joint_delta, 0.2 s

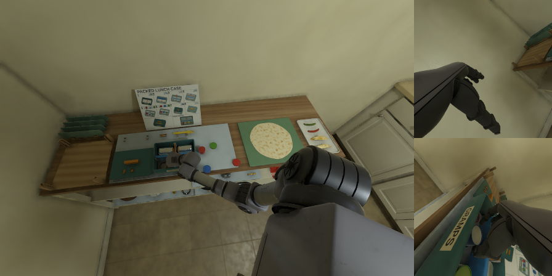R joints 4 -1 77 6 -32 -46, 531 -278 77, 32 -34 -88, 83 55 8, 32, tips 15 14 124, 23 78 125, 5 43 71, -11 40 64, -27 38 57. L joints -32 7 139 153 41 -159, 386 238 296, 52 30 -80, -83 -7 -56, 96, tips 15 12 123, 26 -105 124, 5 -106 125, -16 -106 122, -40 -102 103. Torso joints 795. Base. Camera 191 -60 953, 23 -45 -86, -89 -46 0

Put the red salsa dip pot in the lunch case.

R484512579531438483500t500500500i500501500m500500502r500500501l500500502 L500499500500500499500 B500500500
